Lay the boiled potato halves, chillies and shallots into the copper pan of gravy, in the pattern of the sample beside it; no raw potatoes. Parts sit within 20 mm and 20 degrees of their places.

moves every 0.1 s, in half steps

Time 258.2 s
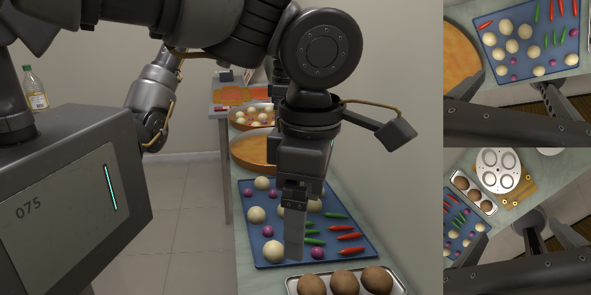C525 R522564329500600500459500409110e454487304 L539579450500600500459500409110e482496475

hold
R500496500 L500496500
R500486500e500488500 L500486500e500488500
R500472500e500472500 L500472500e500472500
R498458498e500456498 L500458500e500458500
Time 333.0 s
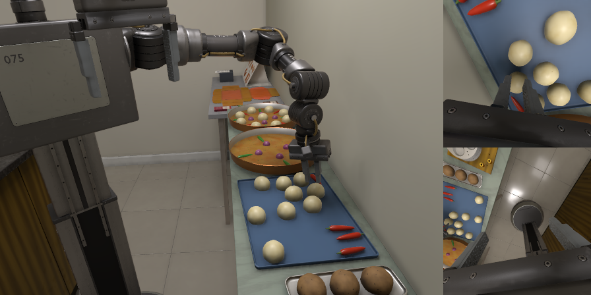C525 R467524362500600500419500441110e396448374 L562624444517598497418516556022e536531500

L521504359513572483500
L521506359513570481500
L519504361513566483500e508508372
L517504361513560483500
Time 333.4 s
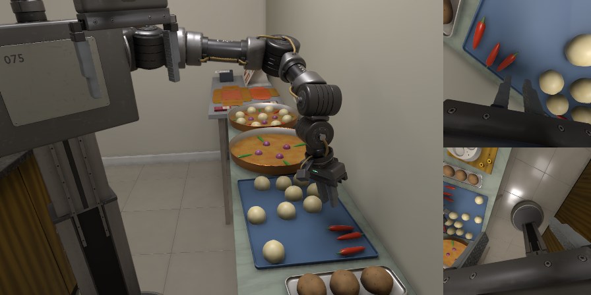C525 R467524362500600500419500441110e396448374 L566625417526596495455517588022e540534475

L516502371513548487500
L513504387511538489500
L511502419506524492500
L507502446502514494500
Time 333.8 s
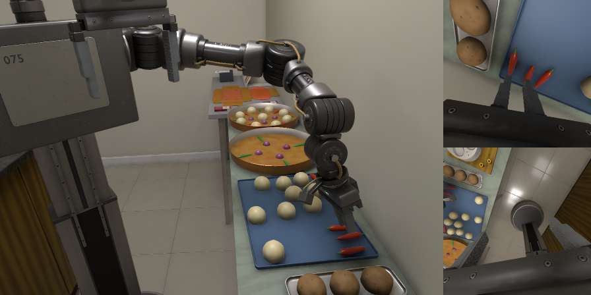C525 R467524361500600500419500441110e396448374 L569626397531595494480512597022e538536454

L504500476500506498500
hold
hold
hold
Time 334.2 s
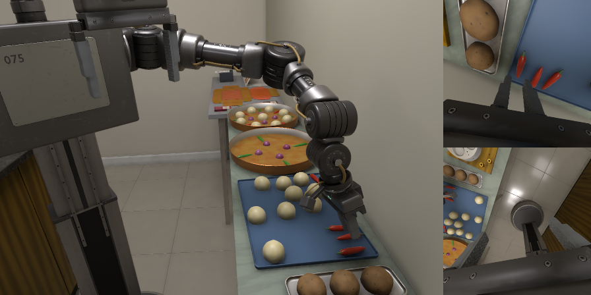C525 R467524362500600500419500441110e396448374 L569626392532594494484512598022e537536451

hold
L502512498
L502524500500498500500
L502544500
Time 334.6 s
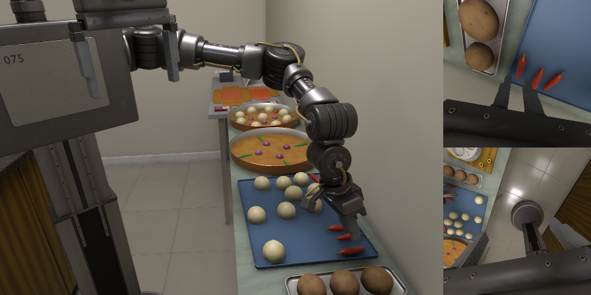C525 R467524362500600500419500441110e396448374 L570628392532594494483512598022e537537450

L502554500
L500554500
L500542500500498500497
L498528500500500498496
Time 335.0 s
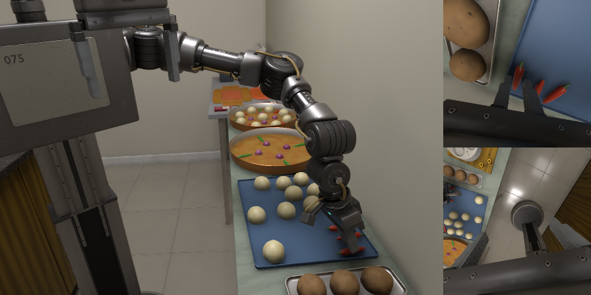C525 R467524362500600500419500441110e396448374 L570637392532594494483512598022e535543448

L498516498500500498500
L498506500500500500497
L500502500
L500500500500500500497
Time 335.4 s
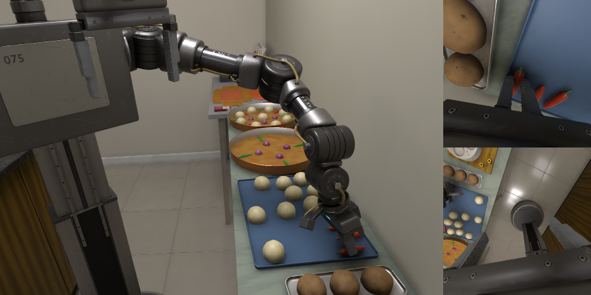C525 R467524362500600500419500441110e396448374 L570640392533594494482512598015e534544448

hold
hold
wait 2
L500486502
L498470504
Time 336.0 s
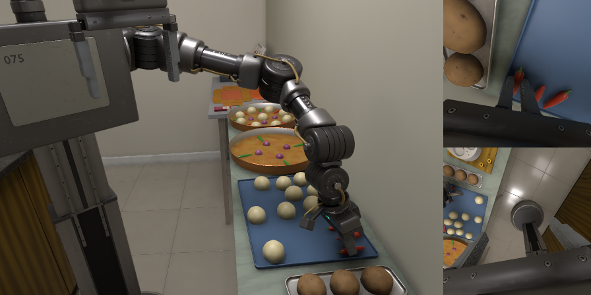C525 R467524362500600500419500441110e396448374 L570639392533594494483512598014e534544448

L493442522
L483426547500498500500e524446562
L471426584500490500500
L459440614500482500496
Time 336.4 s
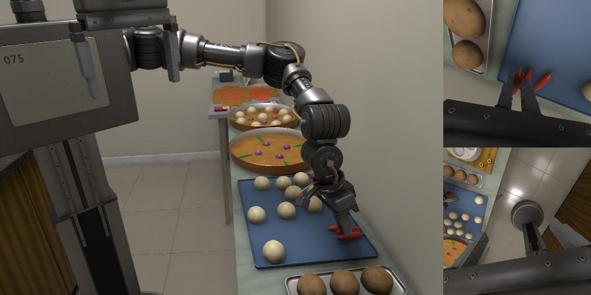C525 R467524361500600500419500441110e396448373 L567627399533594495481512597015e538535458

L453464633500474500509
L453482639500468502500
L451494641502464502497
L449498641502462502500e494482592
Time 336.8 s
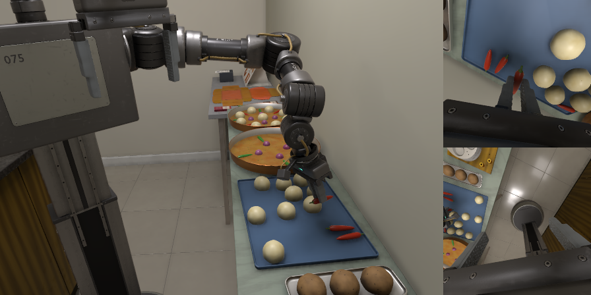C525 R467524362500600500419500441110e396448373 L558622425533594501462513592014e540533479

L449500641502460500500e492478592
L447502643500458500500e486480593
L447502643500458502500
L447502643500460502500
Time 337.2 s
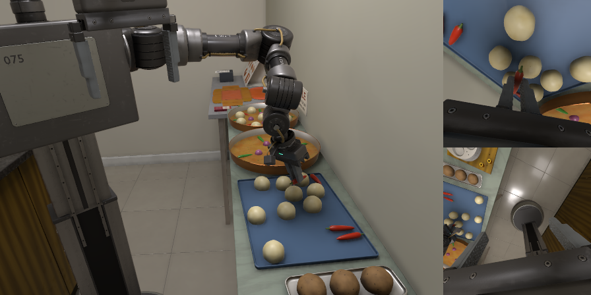C525 R467524361500600500419500441110e396448374 L548622452532594509440513579013e537529497

L449500641502462502496
L449500641502462500509
L449504639502464500497
L449512637500468500500
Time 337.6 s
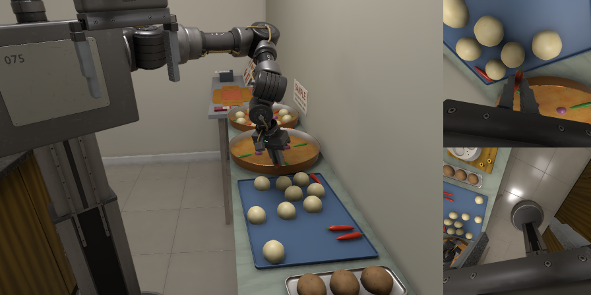C525 R467524362500600500419500441110e396448374 L539623478529594517422512562012e529527518

L450528631500474500500
L454544623500480500509
L464556592500488502497
L478560563
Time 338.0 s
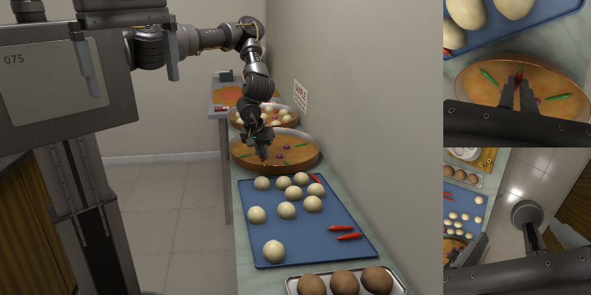C525 R467524362500600500419500441110e396448374 L530630501526594521414512550012e519523533

L490554529500500500509
L497542512
L498526500500500500497
L498516500500500500514
